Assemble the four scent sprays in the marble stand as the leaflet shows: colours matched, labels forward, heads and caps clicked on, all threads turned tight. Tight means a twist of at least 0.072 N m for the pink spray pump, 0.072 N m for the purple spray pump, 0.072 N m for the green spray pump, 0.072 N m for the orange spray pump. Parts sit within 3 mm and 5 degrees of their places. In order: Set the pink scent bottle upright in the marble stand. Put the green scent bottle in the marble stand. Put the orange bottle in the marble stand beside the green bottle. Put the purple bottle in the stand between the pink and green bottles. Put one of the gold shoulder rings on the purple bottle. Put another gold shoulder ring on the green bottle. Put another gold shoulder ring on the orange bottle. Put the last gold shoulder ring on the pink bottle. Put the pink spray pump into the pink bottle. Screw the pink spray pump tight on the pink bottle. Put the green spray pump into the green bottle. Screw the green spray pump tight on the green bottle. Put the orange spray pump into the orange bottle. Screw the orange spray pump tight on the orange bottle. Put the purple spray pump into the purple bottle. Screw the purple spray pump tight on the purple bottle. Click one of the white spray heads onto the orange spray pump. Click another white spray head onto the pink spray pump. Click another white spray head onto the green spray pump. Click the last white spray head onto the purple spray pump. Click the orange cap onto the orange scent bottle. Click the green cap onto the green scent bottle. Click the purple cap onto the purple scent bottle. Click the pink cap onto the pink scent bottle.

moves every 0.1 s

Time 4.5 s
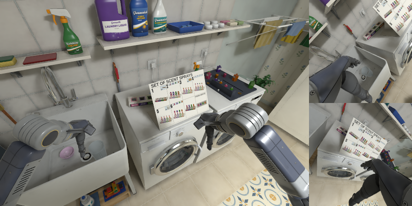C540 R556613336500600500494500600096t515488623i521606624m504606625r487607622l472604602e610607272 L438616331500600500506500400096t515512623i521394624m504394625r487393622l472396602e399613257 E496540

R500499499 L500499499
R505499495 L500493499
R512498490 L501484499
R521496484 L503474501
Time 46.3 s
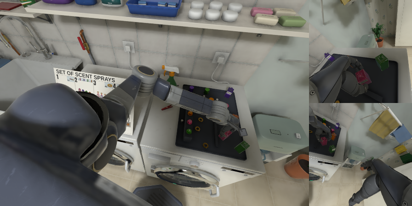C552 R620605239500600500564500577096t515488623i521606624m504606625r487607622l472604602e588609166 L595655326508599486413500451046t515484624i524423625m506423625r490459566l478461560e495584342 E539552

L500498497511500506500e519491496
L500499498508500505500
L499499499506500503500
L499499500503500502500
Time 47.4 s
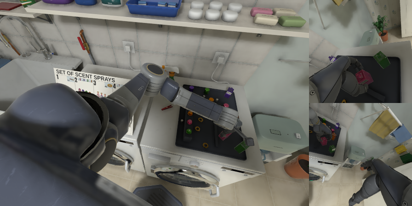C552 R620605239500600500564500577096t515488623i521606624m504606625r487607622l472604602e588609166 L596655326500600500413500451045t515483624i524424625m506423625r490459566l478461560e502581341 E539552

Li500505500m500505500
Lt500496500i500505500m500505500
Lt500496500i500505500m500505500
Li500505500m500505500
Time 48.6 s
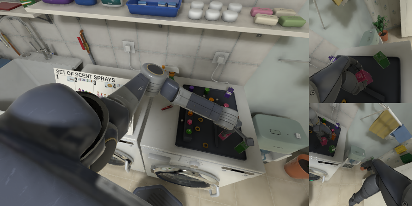C552 R620605239500600500564500577096t515488623i521606624m504606625r487607622l472604602e588609166 L596655325500600500413500451027t515475624i524434625m506433625r490460562l479461555e502581341 E539552

L499490500r500500497l500500498
L498482501m500512496r500500497l500500498
L498473501e499485505
L499464503500498500500r500499497l500499498e500479506
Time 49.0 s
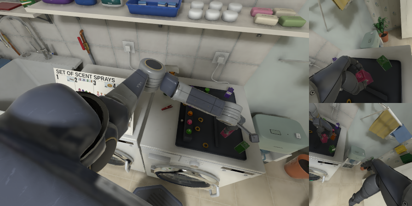C552 R620605239500600500564500577096t515488623i521606624m504606625r487607622l472604602e588609166 L596646326500600500413500450027t515475624i524434625m506433625r490460559l479461553e501577342 E539552

L499458505500496500500e501477505
L499453508500495500500e499476505
L499451511500494500500e499475504
L498450514500493500500r500499499l500499499e499475503
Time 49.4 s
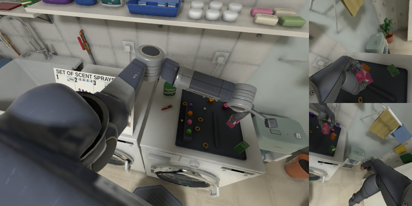C552 R620605239500600500564500577096t515488623i521606624m504606625r487607622l472604602e588609166 L596626330500600500418500443027t515475624i524434625m506433625r490459557l479460552e500566345 E539552

L498452516500493500500e497475503
L497458515500494500500e498479503
L497464513500495500500r499499499l500499500e497482501
L497472511500496500500
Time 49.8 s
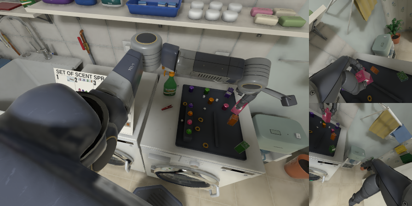C552 R620605239500600500564500577096t515488623i521606624m504606625r487607622l472604602e588609166 L595608336500600500423500436027t515475624i524434625m506433625r490458556l478459551e499556345 E539552

L497480508
L498489504500499500500
hold
hold
hold
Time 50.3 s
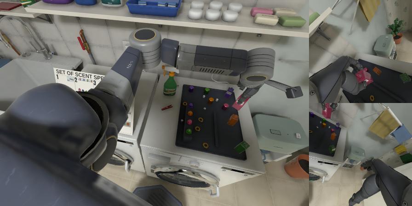C552 R620605239500600500564500577096t515488623i521606624m504606625r487607622l472604602e588609166 L595604338500600500424500435027t515475624i524434625m506433625r489458556l478458551e499554345 E539552

B499503500
L498499500 B495510500
B490521501
B484532502
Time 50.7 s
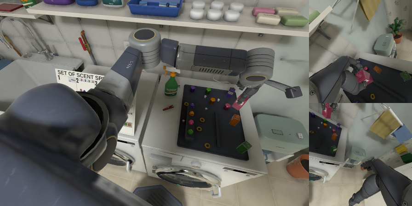C552 R619606239499600500564500577096t515488623i521606624m504606625r487607622l472604602e585609167 L594605338500600500424500435027t515475624i524434625m506433625r489458556l478458551e496554346 E539552

B480542502
B476549503
B474554503
B472557503
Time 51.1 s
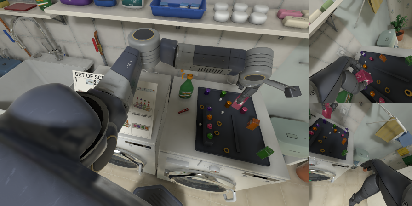C552 R619605239500600500564500577096t515488623i521606624m504606625r487607622l472604602e588609166 L594604338500600500424500435027t515475624i524434625m506433625r489458556l478458551e498554346 E539552

B472557502
B473555503
B476551503
B479545502
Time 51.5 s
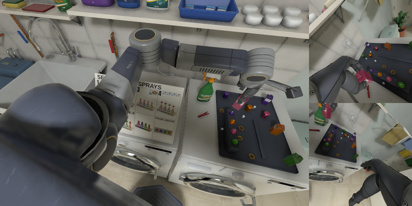C552 R620605239500600500564500577096t515488623i521606624m504606625r487607622l472604602e589609166 L595604338500600500424500435027t515475624i524434625m506433625r489458556l478458551e500554346 E539552

B482536502
Lt503476492r500499500 B487526502
B492516501
hold
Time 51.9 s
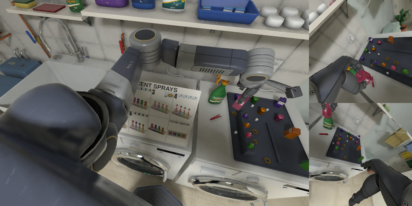C552 R621605239500600500564500577096t515488623i521606624m504606625r487607622l472604602e590609166 L596604338501600500424500435026t516475624i524434625m506433625r490457556l478458551e501554345 E539552

hold
hold
hold
hold
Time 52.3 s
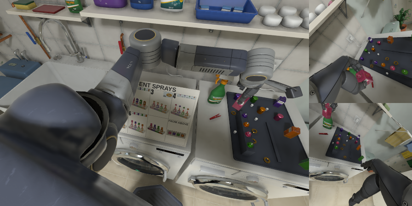C552 R620606239500600500564500577096t515488623i521606624m504606625r487607622l472604602e587609167 L595605338500600500424500435026t516475624i524433625m506433625r490457556l478458551e498554346 E539552

hold
hold
hold
hold
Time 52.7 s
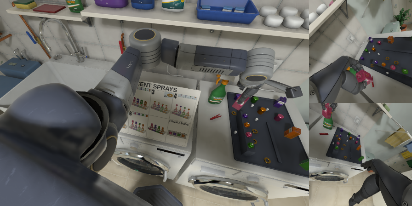C552 R620605239500600500564500577096t515488623i521606624m504606625r487607622l472604602e588609166 L595604338500600500424500435026t516475624i524433625m506433625r490457556l478458551e499554345 E539552

L491500505
L482500511500499500500
L473501517500498500500
L466502522500497500500e469500508
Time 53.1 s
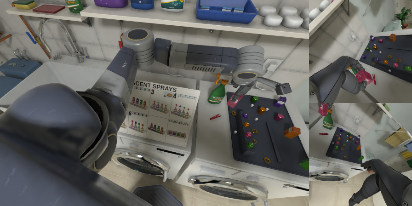C552 R620605239500600500564500577096t515488623i521606624m504606625r487607622l472604602e588609166 L588605343500600500425500434026t516475624i524433625m506433625r490457556l478458551e492555348 E539552

L460503526500497500500e461500508
L457503528500497500500e457502506
L455503529500497500500e453505504
L455504529500497500500t502476493i498513496e453506501
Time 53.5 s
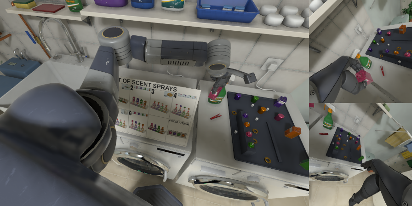C552 R620605239500600500564500577096t515488623i521606624m504606625r487607622l472604602e588609166 L571606355500600500428500431026t516475624i524433625m506433625r490457556l478458551e473556351 E539552

L455504529500497500500e456504497
L454505529500497500500e457505495
L454504529500496500500e458505493
L455505528500496500500e461504490
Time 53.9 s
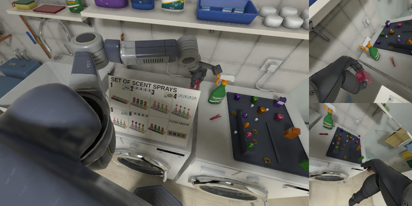C552 R620605239500600500564500577096t515488623i521606624m504606625r487607622l472604602e588609166 L552609368501600500432501427026t516475624i524434625m506434625r490457556l478458551e453558348 E539552

L454506527500497501500e464504488
L454505527500497501500e465506486
L454506527500497500500e468506485
L454506527500497500500e470504484
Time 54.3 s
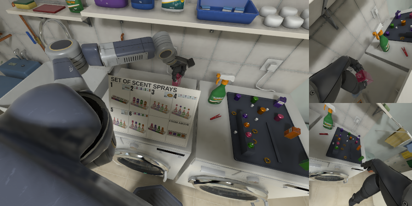C552 R620605239500600500564500577096t515488623i521606624m504606625r487607622l472604602e588609166 L532612381500600500435500424026t516475624i524434625m506434625r490457556l478458551e437560342 E539552

L454506526500497500500e472506483
L454507525500496500500e475507483
L453508525500496500500e479507484
L453508524500497500500e481509484
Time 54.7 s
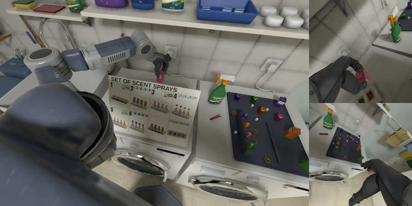C552 R620605239500600500564500577096t515488623i521606624m504606625r487607622l472604602e588609166 L512616393500600500439500420026t516475624i524434625m506434625r490457556l478458551e426563335 E539552

L453508523500497500500e482507484
L453508522500497500500e486508486
L453510521500497500500e488509487
L453511521501497500500e490510488
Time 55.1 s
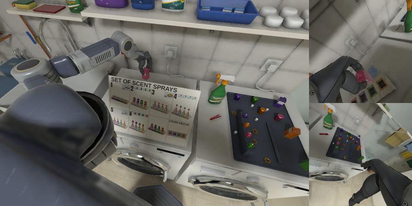C552 R620605239500600500564500577096t515488623i521606624m504606625r487607622l472604602e588609166 L491620403501600499443500418026t516475624i524434625m506434625r490457556l478458551e419567328 E539552

L452512521501496500500e492512489
L453513520500496500500e495510492
L454515520500497501500e498510495
L455517520501497501500e501512498
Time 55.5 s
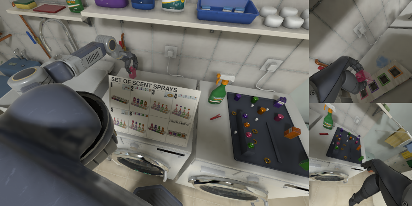C552 R620605239500600500564500577096t515488623i521606624m504606625r487607622l472604602e589609166 L471626413500600500447500415026t516475624i524434625m506434625r490457556l478458551e417572325 E539552

L459520517501497500500e503514500
L465522514500498500500e505513501
L475521510500498500500
L485519506
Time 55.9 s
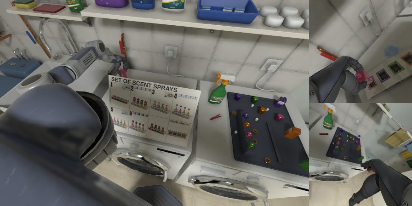C552 R620605239500600500564500577096t515488623i521606624m504606625r487607622l472604602e589609166 L456636420501600499450500413026t516475624i524434625m506434625r490457556l478458551e419578324 E539552

L493514502
L497508500
hold
L500499499
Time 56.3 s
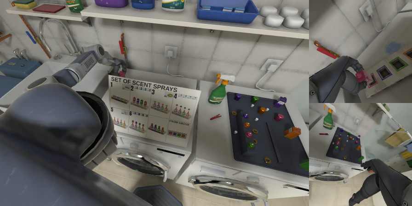C552 R620605239500600500564500577096t515488623i521606624m504606625r487607622l472604602e589609166 L454641421501600500451500413026t516475624i524434625m506434625r490457556l478458551e420581325 E539552

hold
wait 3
L501498498
hold
hold
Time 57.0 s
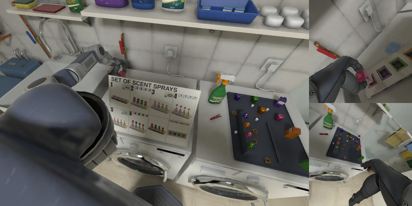C552 R620605239500600500564500577096t515488623i521606624m504606625r487607622l472604602e589609166 L454641421500600500451500413026t516475624i524434625m506434625r490457556l478458551e420581325 E539552

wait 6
L500499499t501476493
L500502499
L500504499
L499504499500501500500
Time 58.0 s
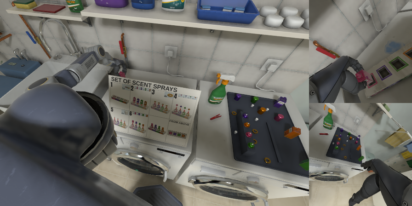C552 R620605239500600500564500577096t515488623i521606624m504606625r487607622l472604602e589609166 L454642421500600500451500413027t515475624i524434625m506434625r490457556l478458551e420581325 E539552

L499504499
L500505498
L500505498
L500504499
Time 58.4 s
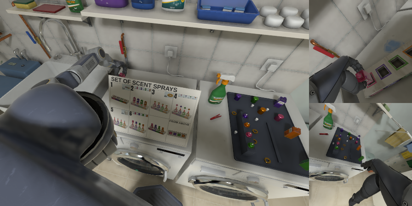C552 R620605239500600500564500577096t515488623i521606624m504606625r487607622l472604602e589609166 L454644421500600500450500413027t515475624i524434625m506434625r490457556l478458551e421583325 E539552

L500504499
L500504499
L500504498
L500504498
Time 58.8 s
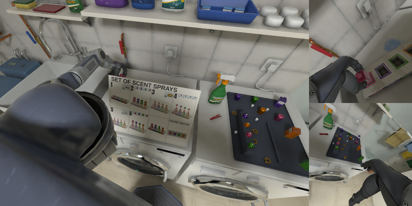C552 R620605239500600500564500577096t515488623i521606624m504606625r487607622l472604602e589609166 L454647421500600500450500413027t515475624i524434625m506434625r490457556l478458551e422584325 E539552

L500505499
L500504499
L500504499
L499504499
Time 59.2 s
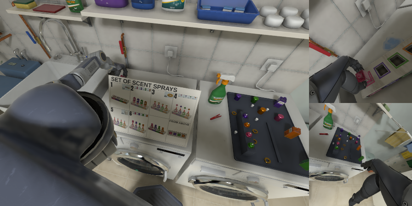C552 R620605239500600500564500577096t515488623i521606624m504606625r487607622l472604602e589609166 L453649421500600500450500413027t515475624i524434625m506434625r490457556l478458551e422585325 E539552

L500504499
L500504498
L500504498e501500501
L500503499e501499501
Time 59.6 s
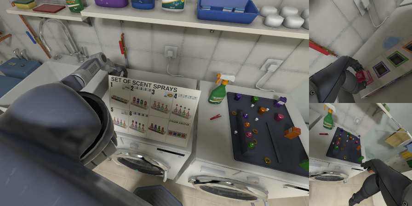C552 R620605239500600500564500577096t515488623i521606624m504606625r487607622l472604602e589609166 L453652421501600500450500413027t515475624i524434625m506434625r490457556l478458551e423586325 E539552

L500502499e501500501
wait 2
L500500499t502482495i499510497m499509497
Lt500494499i500503499m500503499
Lt500501500i500499500m500499500
Lt500502500i500498500m500498500
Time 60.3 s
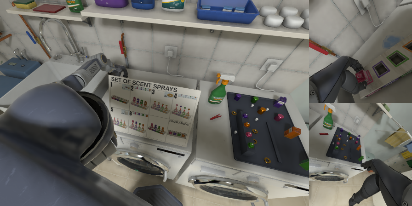C552 R620605239500600500564500577096t515488623i521606624m504606625r487607622l472604602e589609166 L453652421500600500450500413030t515477624i524432625m506432625r490457556l478458551e423586326 E539552

Lt500503500i500497500m500497500
Lt500504500i500496500m500496500
Lt500507500i500491500m500491500r500502503l501502502
Lt500505500i500493500m500493500r500501503l500501503
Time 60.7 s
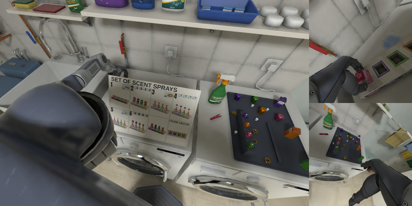C552 R620605239500600500564500577096t515488623i521606624m504606625r487607622l472604602e589609166 L453653421500600500450500413042t515482624i524425625m506425625r490458558l478459552e423586325 E539552

Lr500502507l501502506
Lr500500504
L500498499r500500504l500500503
L500492499r500500502l500500502
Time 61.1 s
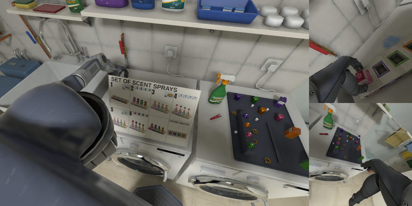C552 R620605239500600500564500577096t515488623i521606624m504606625r487607622l472604602e589609166 L454652421500600500450500413046t515484624i524423625m506423625r490459563l478460557e423586325 E539552

L500485499r500500502
L502476497
L505469495r500501501l501500501
L517465490r500501501e489480497
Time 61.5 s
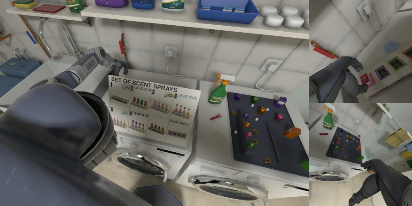C552 R620605239500600500564500577096t515488623i521606624m504606625r487607622l472604602e589609166 L456641420500600500450500413046t515484624i524423625m506423625r490459565l479461559e420582324 E539552

L529464485500501500500e489477498
L537467481r500500501
L541472479
L543476478
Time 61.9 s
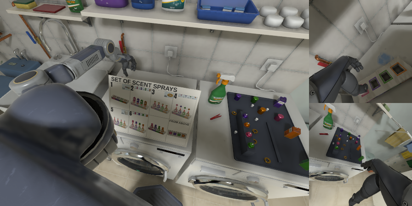C552 R620605239500600500564500577096t515488623i521606624m504606625r487607622l472604602e589609166 L472628412500600500449500414046t515484624i524423625m506423625r490460566l479461559e416574324 E539552

L545478477e502483507
L546480476e504481509
L545482476e507483511
L546482476
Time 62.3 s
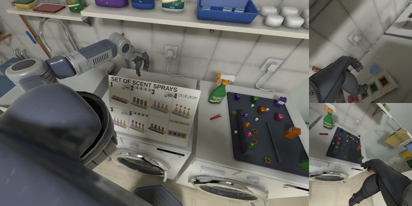C552 R620605239500600500564500577096t515488623i521606624m504606625r487607622l472604602e589609166 L492620402500600500449500414046t515484624i524423625m506423625r490460566l479461559e418566327 E539552

L546483476500501500500
L546483476
L545484475e520488518
L545484475e523487519
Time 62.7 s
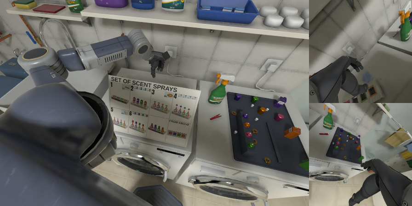C552 R620605239500600500564500577096t515488623i521606624m504606625r487607622l472604602e589609166 L512613391500600500449500414046t515484624i524423625m506423625r490460566l479461559e425562334 E539552

L545485474e527487521
L545485474e531487520
L545485474e533488519
L545485474e536490518
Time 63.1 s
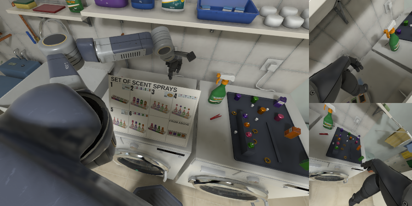C552 R620605239500600500564500577096t515488623i521606624m504606625r487607622l472604602e589609166 L532606380500600500449500414046t515484624i524423625m506423625r490460566l479461559e438556343 E539552

L545485474e540492517
L544485474e542489514
Re501500500 L544486473e544489512
L545486473e546490509
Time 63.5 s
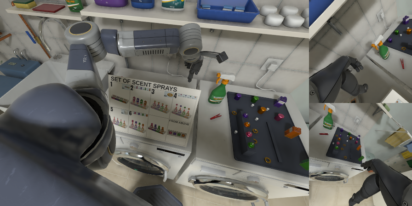C552 R620605239500600500564500577096t515488623i521606624m504606625r487607622l472604602e589609166 L552600368500600500449500414046t515484624i524423625m506423625r490460566l479461559e456551349 E539552

L545485474e548490506
L544487473e547493503
L544486473e549491499
L544486473e549491495
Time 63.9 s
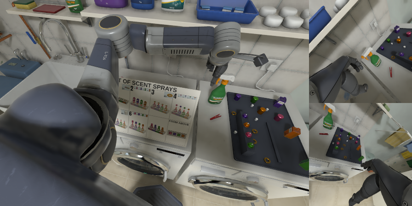C552 R620605239500600500564500577096t515488623i521606624m504606625r487607622l472604602e588609166 L571594357500600500449500414046t515484624i524423625m506423625r490460566l479461559e477547350 E539552

L543487474e547493492
L538488476e542494490
L532490480e536495489
L524492485e528497490
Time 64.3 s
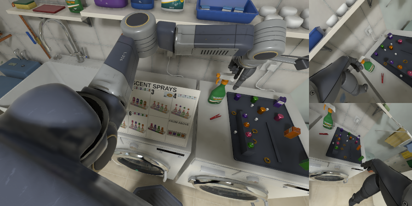C552 R620605239500600500564500577096t515488623i521606624m504606625r487607622l472604602e588609166 L588590347500600500448500414046t515484624i524423625m506423625r490460566l479461559e495544345 E539552

L516494489e518499493
L507497494e510500496
hold
hold
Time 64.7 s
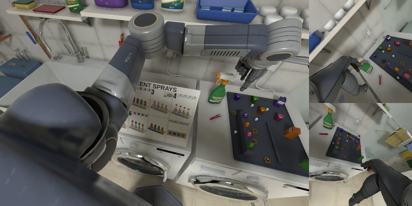C552 R620605239500600500564500577096t515488623i521606624m504606625r487607622l472604602e588609166 L591589345500600500449500414046t515484624i524423625m506423625r490460566l479461559e501544343 E539552

L498499500
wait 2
L498500500
L497500501
hold
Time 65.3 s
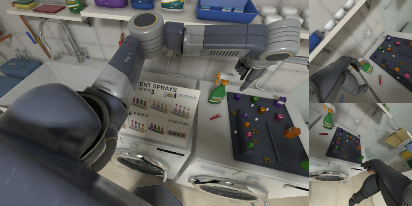C552 R620605239500600500564500577096t515488623i521606624m504606625r487607622l472604602e588609166 L591589345500600500449500414046t515484624i524423625m506423625r490460566l479461559e500544343 E539552

hold
hold
B502497495
B506489481
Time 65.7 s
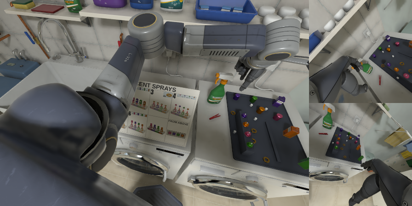C552 R620605239500600500564500577096t515488623i521606624m504606625r487607622l472604602e589609167 L591589345500600500448500414046t515484624i524423625m506423625r490460566l479461559e500544343 E539552

B511479464
B515472451
B516470448
B514474456
